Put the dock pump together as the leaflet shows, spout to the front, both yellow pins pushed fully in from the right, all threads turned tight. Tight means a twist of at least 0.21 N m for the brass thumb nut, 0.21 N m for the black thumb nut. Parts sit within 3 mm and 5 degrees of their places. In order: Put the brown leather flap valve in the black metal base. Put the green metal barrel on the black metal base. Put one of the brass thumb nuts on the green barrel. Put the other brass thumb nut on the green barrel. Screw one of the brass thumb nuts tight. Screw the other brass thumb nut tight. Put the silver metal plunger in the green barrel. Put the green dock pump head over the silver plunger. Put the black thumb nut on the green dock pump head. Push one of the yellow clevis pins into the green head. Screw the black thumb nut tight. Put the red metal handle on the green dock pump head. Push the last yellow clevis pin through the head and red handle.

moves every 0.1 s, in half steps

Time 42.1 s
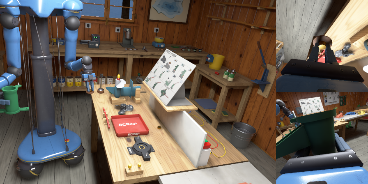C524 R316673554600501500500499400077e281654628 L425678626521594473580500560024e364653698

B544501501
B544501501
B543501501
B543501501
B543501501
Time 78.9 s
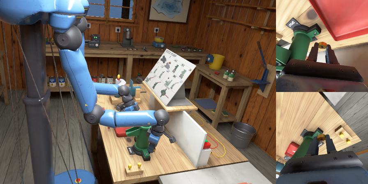C524 R535686481489597523462517409027e459634469 L519689539550584478541499591028e413639577

R479552555500500555500 L512560439
R478546550500500550500 L508544454
R480536542499500542500 L502524474
R483526533499500532500 L499506491
R489514519500502519500
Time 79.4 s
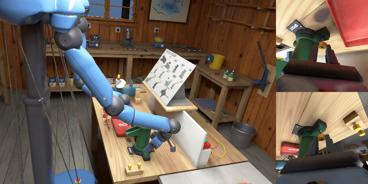C524 R530697492451585522459500409027e481623474 L521697530550584478541500591028e418639575

L497500499498500501500
hold
L500498500
hold
hold
hold
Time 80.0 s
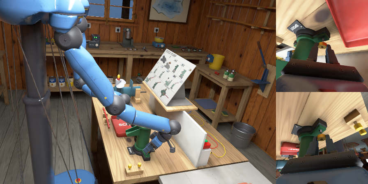C524 R530697492451584523458500409027e483622474 L520697530549584477541501591028e418639575

R500508500500498500500 L503506501
R499514498 L504514499502502499500
R500514500 L503514501
R500510500498500501500 L500510500
R500506500
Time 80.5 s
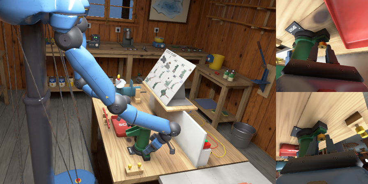C524 R529700492450584522459499409027e485621475 L521700530550584477542500591028e419639574

hold
hold
hold
R500502500 L500502500
R500504500500504500500 L500504500499504498500
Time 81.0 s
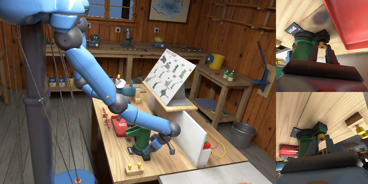C524 R530701492450584522459499409027e486620475 L521701530550584477542500591028e419639574

R502504503500526500500 L499504498500526500500
R502502503500550500500 L497502499500550500500
R503502505500566500500 L496502498500566500500
R505502504500576500500 L496502498502572499500
R505502504500576500500 L496502498502572499500
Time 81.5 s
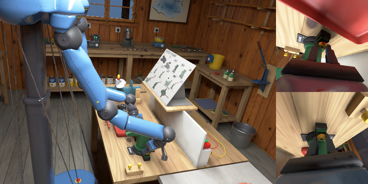C524 R530701493469584545417500444027e474628470 L520701529531583454583500556028e424638574

R504502502500568500500 L494502499503568501500
R504502502500548500510 L496502501502548499510
R501502502500522500506 L498500501500522500505
hold
hold
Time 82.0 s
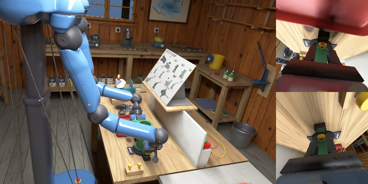C524 R531702494483584552405500469036e464633469 L520701529516583447595500530038e433637574

L500500500502500499500
hold
hold
hold
R506500491 L494502509
R518502476 L482504524
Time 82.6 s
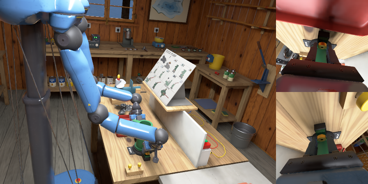C524 R531702493483584552405500469033e464632468 L519701530517584448595499530033e432637574

R513502491 L486504507
R497500535499502498500 L503502465
R485500550 L516502448
R479498526 L522502471
R486500486 L514500514
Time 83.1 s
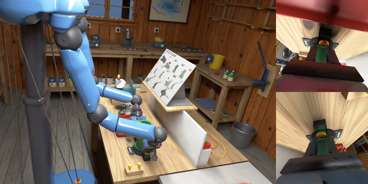C524 R530702497483584552405500470033e462634470 L521702525517584448595499530033e435636572

R505500449 L495498554
R515500447 L481498555
R522500476 L479498526
R513500516 L487498484
R494498552 L506500448
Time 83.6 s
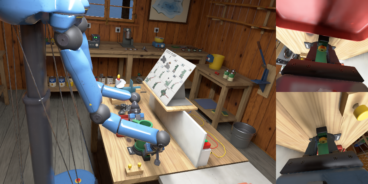C524 R533702491483584552405499469034e466632467 L518702532517584448595499530034e430637574

R484498552 L517502446
R479498526 L521500474
R484500487 L513500513
R505500449 L495498551
R517500446 L481498555
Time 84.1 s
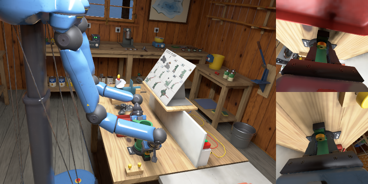C524 R530702493484584552405501470034e462633468 L520702530516584448596500530035e434636574

R521500474 L480496528
R513500513 L486500486
R495498551 L505500446
R483498554 L517500443
R480498528 L521500474
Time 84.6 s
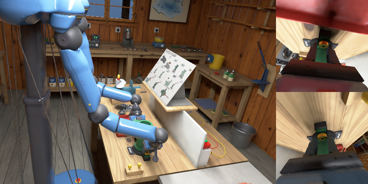C524 R531702497483584552405500470033e463633469 L520702526517584448595499530033e433636573

R486498486 L513500516
R504498447 L494498552
R517500446 L481498555
R521500474 L480498528
R513500516 L487500484
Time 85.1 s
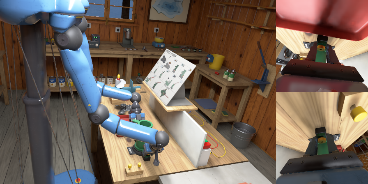C524 R533702489484584552405500470033e466632467 L518702534517584448595500530033e430637575

R495500554 L505500446
R482498553 L517500446
R479498526 L521500474
R487498487 L513500516
R505500449 L495498554
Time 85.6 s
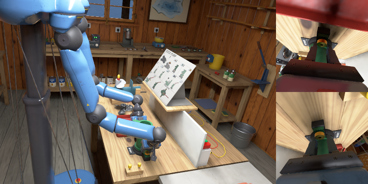C524 R529702496484584552405500470034e461634469 L521702527516584448595500530034e435636573

R511500455 L486500548
R502500496 L496498505
R500500522 L501498480
L500498486
hold
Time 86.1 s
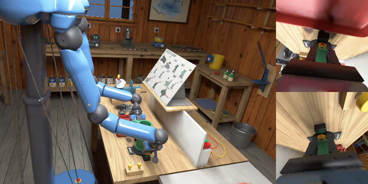C524 R531702493484584552405500470033e464633468 L520702530517584448595499530033e433637574

R500500500
hold
R504500492 L493500507
R516500477 L483500521
R513498494 L487500506
